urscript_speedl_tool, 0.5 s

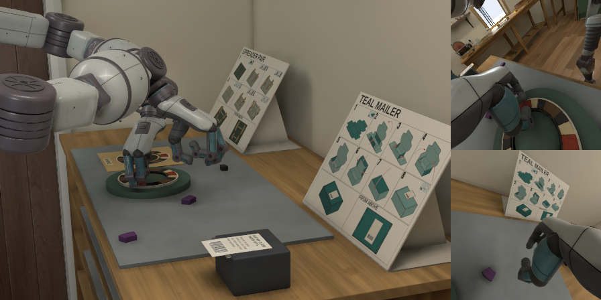R -72 494 1653, 1 100 1, 95 -1 -31, 14, tips 24 34 133, 26 82 136, 9 54 93. L -228 584 1797, 0 100 2, 20 -2 98, 7, tips 25 -37 133, 27 -74 136, 9 -56 81. Base. Camera 1506, -1 27 96, 100 2 0

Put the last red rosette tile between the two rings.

speedl(in_tool([0.000, 0.000, 0.000, 0.00, 0.00, 0.00]), a=5) # right
rq_move(226) # right
set_thumb([0.000, 0.000, 0.000]) # right
set_index([0.000, 0.000, 0.000]) # right
set_middle([0.000, 0.000, 0.000]) # right
speedl(in_tool([-0.002, 0.004, -0.026, 0.00, 0.00, 0.00]), a=5) # left
rq_move(232) # left
set_thumb([0.001, 0.009, 0.002]) # left
set_index([0.000, -0.008, 0.002]) # left
set_middle([0.000, 0.000, 0.000]) # left
set_base([0.000, 0.000, 0.000])
